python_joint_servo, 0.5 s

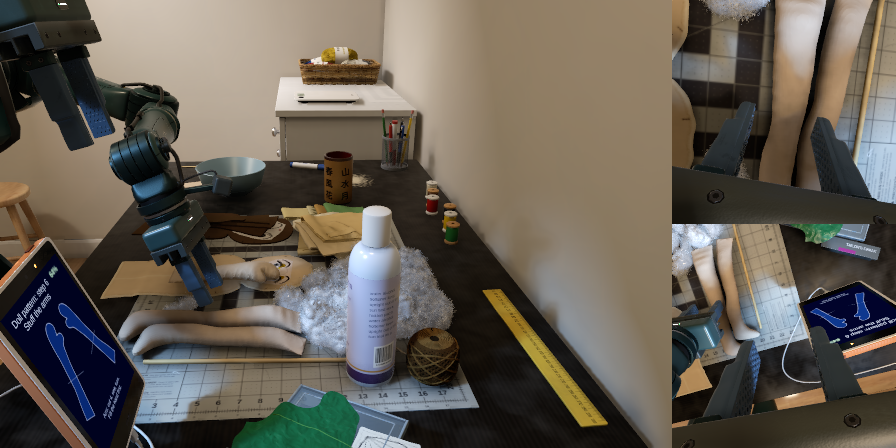R joints 126 71 -93 112 101 -104 45, 407 -339 339, 26 -3 -96, -6 -100 1, 42. L joints 74 -13 -87 71 52 -83 -103, 471 -171 66, 37 -8 -92, -12 -99 4, 46. Torso joints 317. Camera 602 -838 450, 8 92 -39, 100 -8 1
right.servo_j([2.190, 1.234, -1.617, 1.949, 1.767, -1.810, 0.788])
right.gripper.move(0.042)
left.servo_j([1.293, -0.218, -1.525, 1.236, 0.910, -1.449, -1.790])
left.gripper.move(0.046)
torso.move(0.317)

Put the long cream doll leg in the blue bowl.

left.servo_j([1.226, -0.228, -1.576, 1.184, 0.861, -1.375, -1.789])
